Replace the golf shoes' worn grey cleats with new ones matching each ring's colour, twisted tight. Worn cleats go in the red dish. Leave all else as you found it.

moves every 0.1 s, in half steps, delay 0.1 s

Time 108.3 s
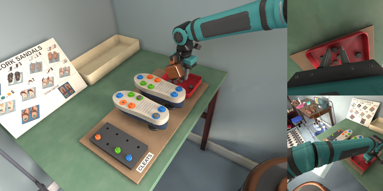C543 R534650432500600500573500431027

hold
hold
R502496499
hold
R500496497
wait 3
R502480499
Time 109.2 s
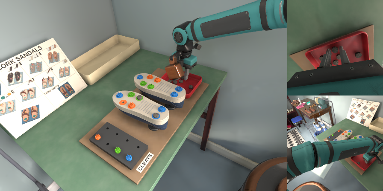C543 R534650432500600500573500431027

R500458497
R495430494
R486414486500502500500
R465404466
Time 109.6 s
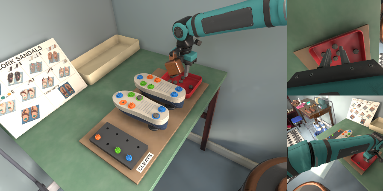C543 R533642432500600500573500431027

R445404447500504500505
R424414427
R411432417500504500500
R404450408500504500500
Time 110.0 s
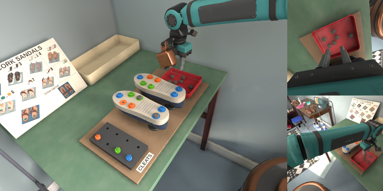C543 R522626421500600500571500430032

R400462406
R398472404500504500500
R397478403
R397486403
